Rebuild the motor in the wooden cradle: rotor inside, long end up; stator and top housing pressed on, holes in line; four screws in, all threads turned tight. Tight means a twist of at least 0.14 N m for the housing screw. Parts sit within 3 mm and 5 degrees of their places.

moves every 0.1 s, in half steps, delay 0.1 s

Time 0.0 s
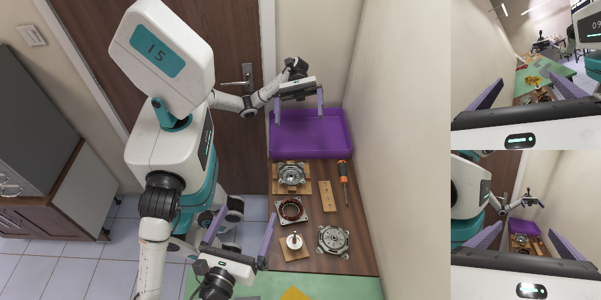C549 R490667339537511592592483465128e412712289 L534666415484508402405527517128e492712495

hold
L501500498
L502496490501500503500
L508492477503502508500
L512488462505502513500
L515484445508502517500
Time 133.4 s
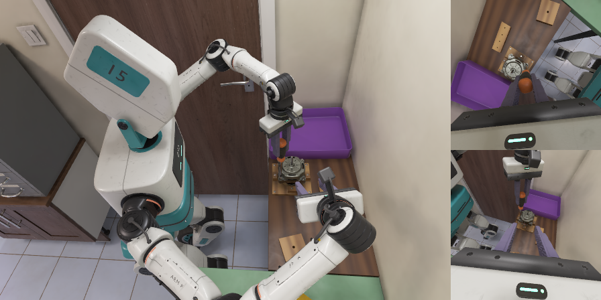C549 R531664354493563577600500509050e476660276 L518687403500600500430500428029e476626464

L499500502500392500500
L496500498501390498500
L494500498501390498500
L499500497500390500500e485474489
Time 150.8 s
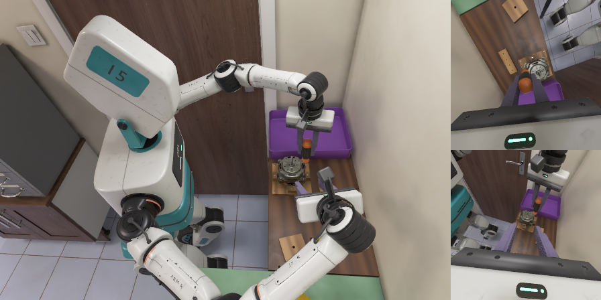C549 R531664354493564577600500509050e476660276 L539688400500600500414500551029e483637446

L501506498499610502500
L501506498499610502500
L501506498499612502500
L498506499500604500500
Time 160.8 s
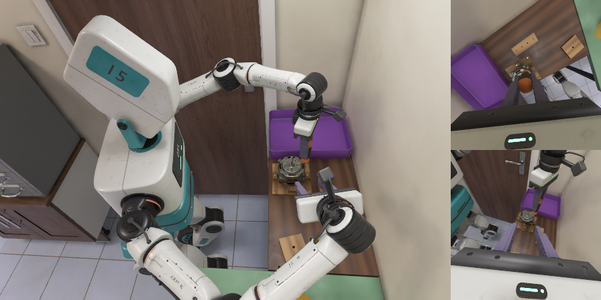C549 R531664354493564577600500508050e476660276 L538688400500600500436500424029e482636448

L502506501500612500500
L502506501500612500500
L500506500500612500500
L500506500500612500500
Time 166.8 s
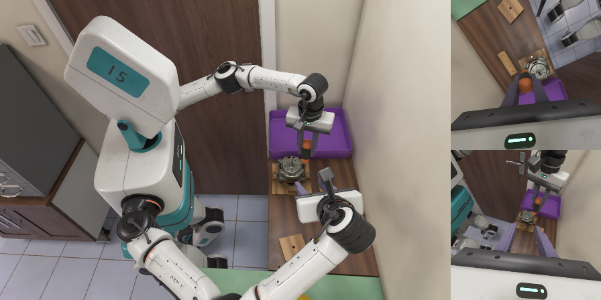C549 R531664354493564577600500509050e476660276 L539688400500600500419500558029e483638447

L501506498500606500500
L502506501499566502500
L502506501499524502500
hold
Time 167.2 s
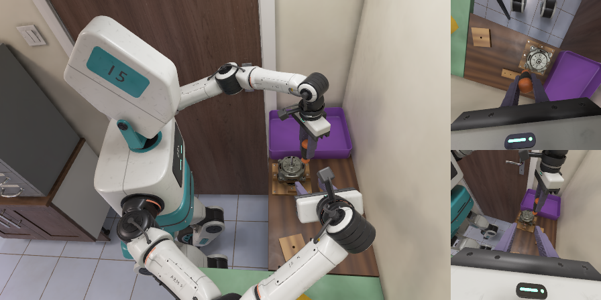C549 R531664354493564577600500509050e476660276 L539688400500600500465500594029e483639447

hold
L501496498502498501500
L500488500500488500500
L498488499501452498500
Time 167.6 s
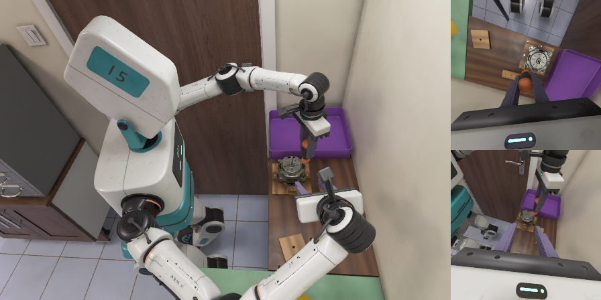C549 R531664354493564577600500509050e476660276 L539688400499600500464500593029e483638446

L498494504500412500500
L497500501500394500500
L499500502500390500500
L499500502500390500500
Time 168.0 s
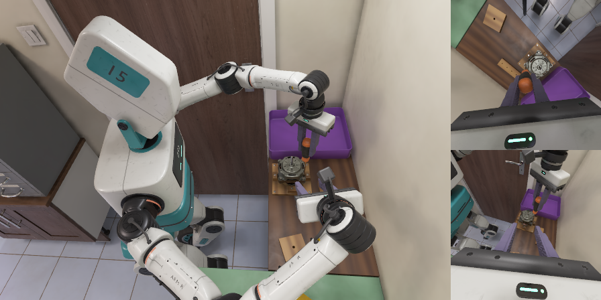C549 R531664354493564577600500509050e476660276 L539687400500600500414500552029e483637446

L500500500500390500500e495488502
L498500499500390500500
L497498501500392500500
L496500498501392498500
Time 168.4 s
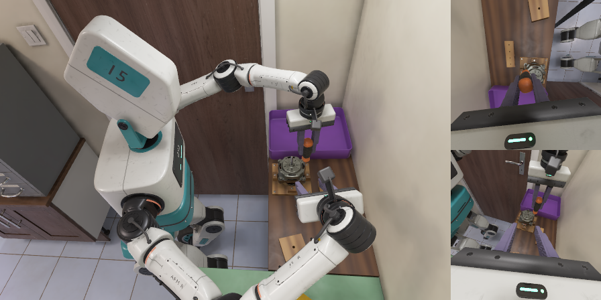C549 R531664354493564577600500509050e476660276 L539687400500600500404500471029e482635447

L498498499500390500500
L498498499500390500500
L498500499500390500500
L498500499500390500500
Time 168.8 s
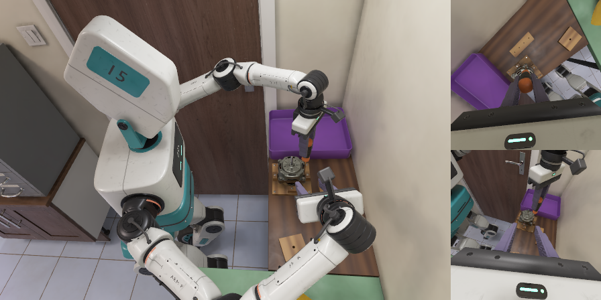C549 R531664354493564577600500509050e476660276 L538687400500600500457500410029e481634447

L501500498500390500500
L501500498500390500500
L499500497500390500500
L501498498502390501500
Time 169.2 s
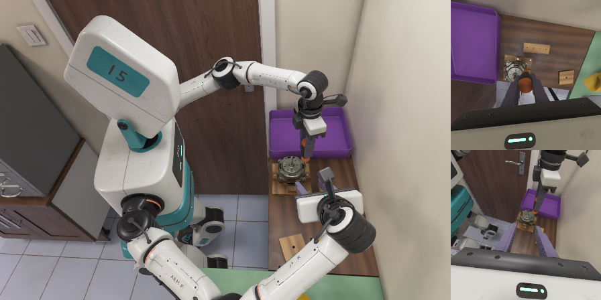C549 R531664354493564577600500509050e476660276 L538687400500600500539500408029e481633447

L502498496502392501500
L499500497501392498500
L498500499501390498500
L502498501500390500500
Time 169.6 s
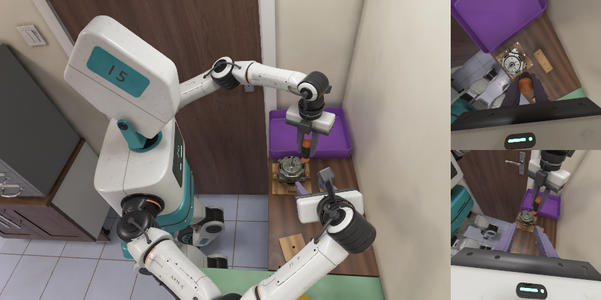C549 R531664354493564577600500509050e476660276 L538687399500600500594500467029e480631446

L504500500499396502500
L501510498500420500500
L502516501500456500500
L500512500500522500500
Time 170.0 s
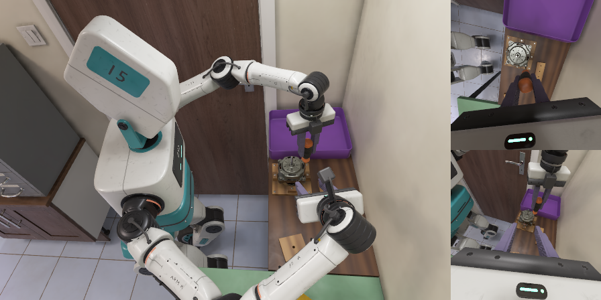C549 R531664354493564577600500509050e476660276 L539688399500600500594500533029e480631445

L497506501500580500500
L497508501500606500500e501502507
L499508502499612502500
L501508503499612502500
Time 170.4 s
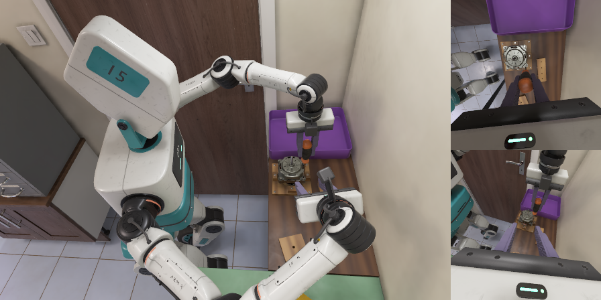C549 R531664354493564577600500509050e476660276 L538688399500600500597500477029e480632446

L497508501500612500500
L497508501500612500500
L499508502500612500500
L501506503499612502500
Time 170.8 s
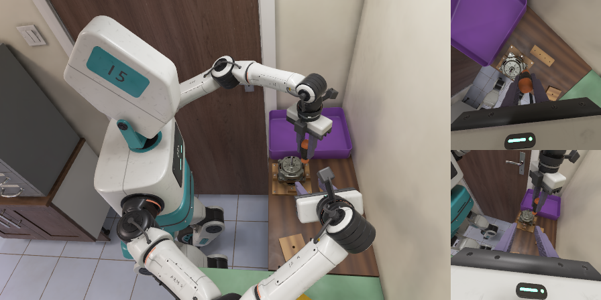C549 R531664354493564577600500509050e476660276 L538688400500600500548500412029e481633447

L503506503499614502500
L499506502500614500500
L499506502500612500500
L501506503500612500500
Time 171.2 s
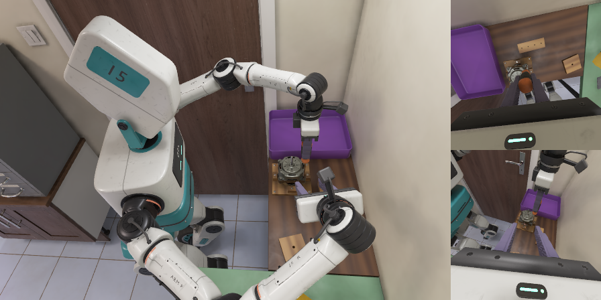C549 R531664354493564577600500509050e476660276 L538688400501600500466500406029e482635448

L504506500501612503500
L504506500501612503500
L500506500500612500500
L499506502498612499500
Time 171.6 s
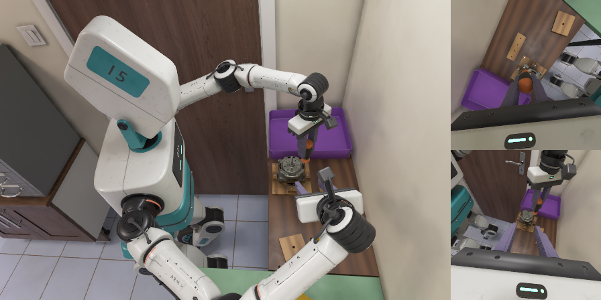C549 R531664354493564577600500509050e476660276 L539688400500600501408500462029e482637448

L504506502499612502500
L503506497501612503500
L502506496502612501500
L501506498500614500500
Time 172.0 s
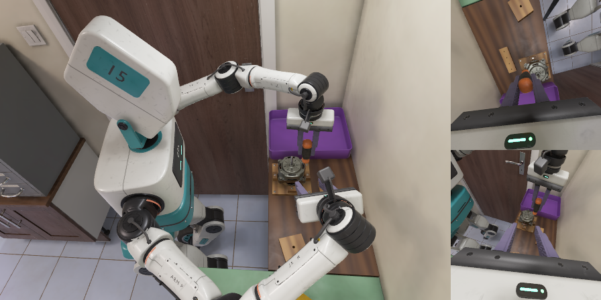C549 R531664354493564577600500509050e476660276 L539688400500600501410500543029e483638447

L503506499499606502500
L502506501499566502500
L500506500
hold
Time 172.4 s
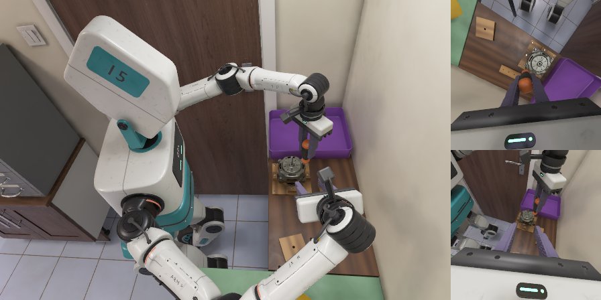C549 R531664354493564577600500509050e476660276 L539688400500600500449500586029e483639447

hold
L498496499500498500500
L498488499500490500500
L501488503499456502500
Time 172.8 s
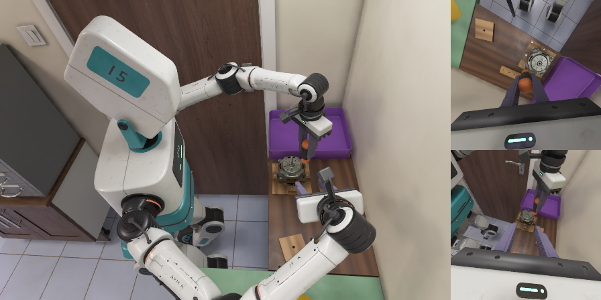C549 R531664354493564577600500509050e476660276 L539687400500600500447500584029e483638446

L499496502500420500500
L499500502500404500500
L500498500500400500500e494490504
L500498500500400500500
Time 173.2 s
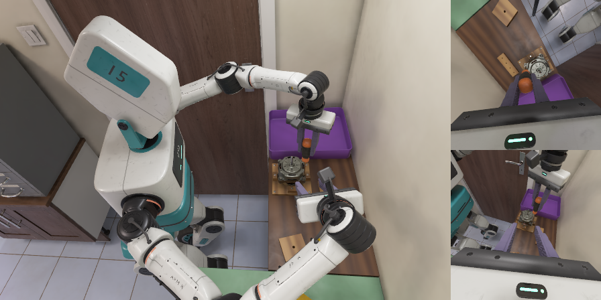C549 R531664354493564577600500509050e476660276 L539687400500600500405500532029e482637446

L497500501500402500500
L499500502500402500500
L499500502500400500500
L495500496501400498500
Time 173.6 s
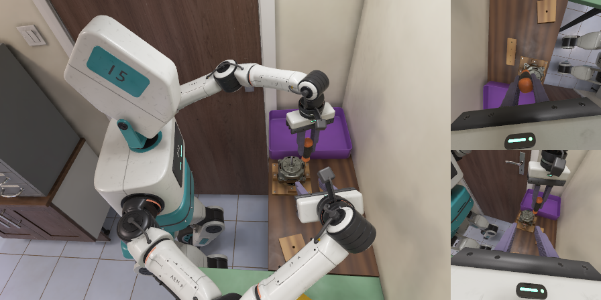C549 R531664354493564577600500509050e476660276 L539687401499600500409499458029e482636447

L496500498501400498500
L500498500500402500500
L499498497500402500500
L499500497500400500500
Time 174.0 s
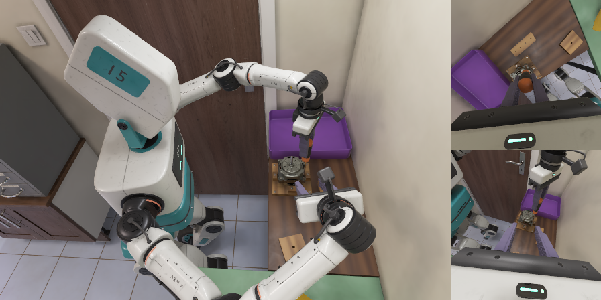C549 R531664354493564577600500509050e476660276 L538687400500600500462500407029e482635447

L500500500500400500500
L500500500500402500500
L501500498500406500500
L501508498500426500500
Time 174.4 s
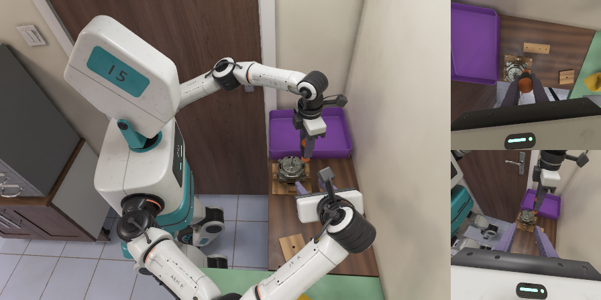C549 R531664354493564577600500509050e476660276 L538687400500600500535500406029e481634446

L500516500500458500500
L499514502500518500500
L499506502500574500500
L500506500502598501500
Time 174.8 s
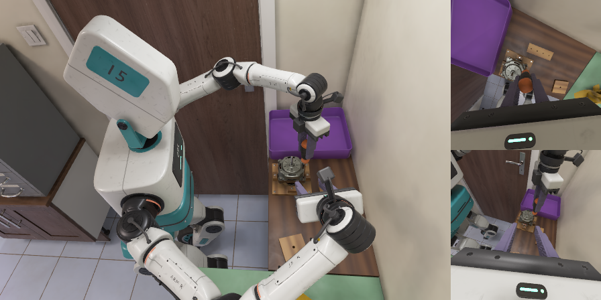C549 R531664354493564577600500509050e476660276 L538688400500600500527500404029e482634448

L500506500502602501500
L499506502500604500500e503502503
L501506503499604502500
L503506503499604502500
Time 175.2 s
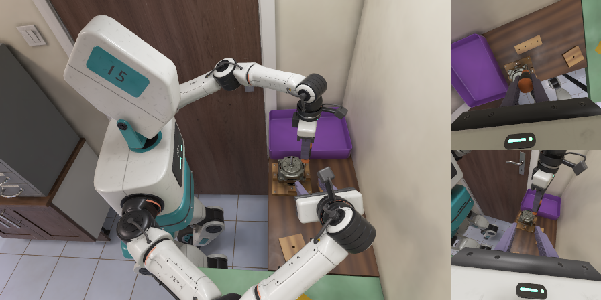C549 R531664354493564577600500509050e476660276 L538689400500600500453500412029e482635448

L499506502500604500500
L501506503500604500500
L503506503499604502500
L504506500501602503500
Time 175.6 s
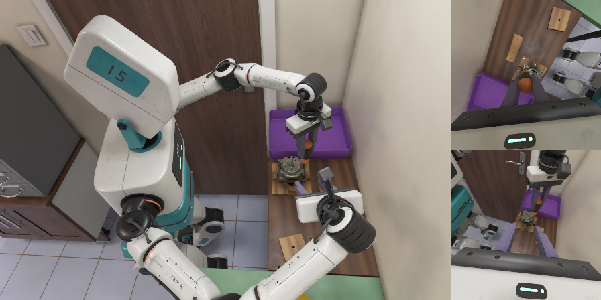C549 R531664354493564577600500509050e476660276 L539689401500600500405500470029e482637448

L503506499502596501500
L500506500500562500500
hold
hold
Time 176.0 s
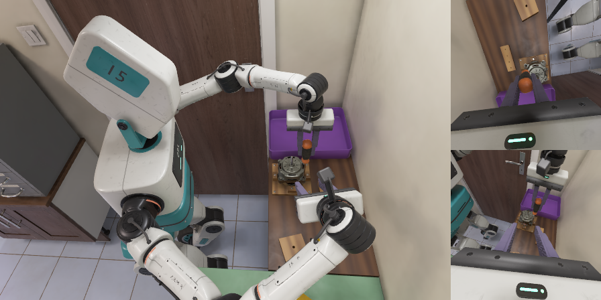C549 R531664354493564577600500509050e476660276 L539689400500600500401500515029e483637448

hold
L501506498502514501500
L500508500500528500500
L500508500500532500500
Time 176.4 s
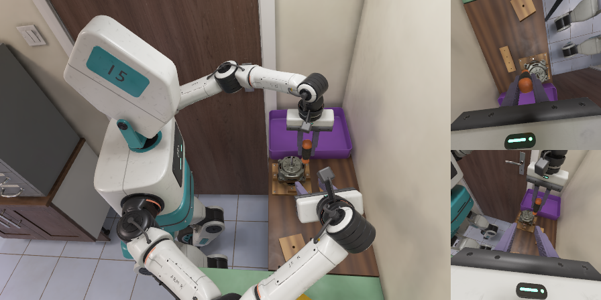C549 R531664354493564577600500509050e476660276 L539689400500600500403500524029e483638448

L502508501499532502500
L502508501499532502500
L500508500500530500500
L501508498502530501500
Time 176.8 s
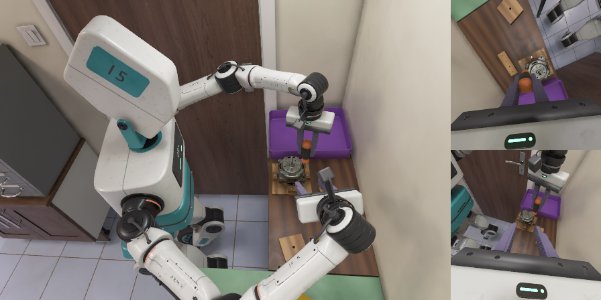C549 R531664354493564577600500509050e476660276 L539689400500600500411500545029e483638448

L503508499501532503500
L500508500500532500500
L500508500500532500500
L502508501499532502500
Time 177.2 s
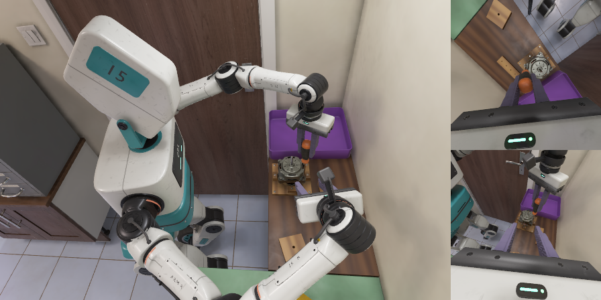C549 R531664354493564577600500509050e476660276 L539689400500600500424500564029e483638447

L502508501499532502500
L500506500500532500500
L500506500500532500500
L500508500500532500500
